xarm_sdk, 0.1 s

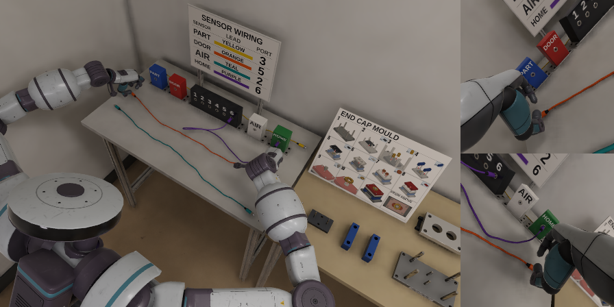R 817 -254 34, 20 -16 -97, 97 19 16, 8, tips 24 38 134, 27 79 136, 9 54 93. L 805 524 34, 20 15 -97, -97 18 -17, 8, tips 24 -38 133, 26 -78 135, 9 -54 93. Base. Camera 52 -507 1183, 51 31 -80, 57 -82 5
right.set_servo_cartesian([817.3, -254.2, 34.1, 170.3, 11.1, 99.0])
right.set_gripper_position(59)
right.move_thumb(23.9, 37.9, 133.7)
right.move_index(26.6, 78.8, 135.5)
right.move_middle(8.7, 54.1, 92.6)
left.set_servo_cartesian([804.8, 524.3, 34.3, -169.9, 10.5, -98.9])
left.set_gripper_position(59)
left.move_thumb(24.0, -37.6, 133.3)
left.move_index(26.1, -78.4, 135.3)
left.move_middle(8.6, -54.1, 92.7)
base.move(0.0, 0.0, 0.0)

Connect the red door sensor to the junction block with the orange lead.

right.set_servo_cartesian([815.2, -247.8, 18.8, 176.0, 9.4, 100.5])
right.move_thumb(24.1, 37.7, 134.4)
right.move_index(26.3, 78.1, 135.4)
right.move_middle(8.7, 54.2, 92.6)
left.set_servo_cartesian([803.3, 518.0, 19.0, -175.8, 8.7, -100.9])
left.set_gripper_position(61)
left.move_thumb(24.0, -37.5, 133.5)
left.move_index(26.0, -78.2, 135.3)
left.move_middle(8.6, -54.3, 92.1)
